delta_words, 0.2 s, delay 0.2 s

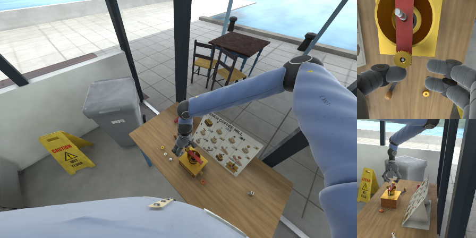R 30 787 387, -1 100 0, -72 -1 -70, 28, tips 0 -27 159, 15 24 160, -15 24 160. Camera 956, 0 77 64, 100 0 0

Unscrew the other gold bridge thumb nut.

R right 32 up 1 away 2 tipaway 0 close 2t500503499i500500500m500500500
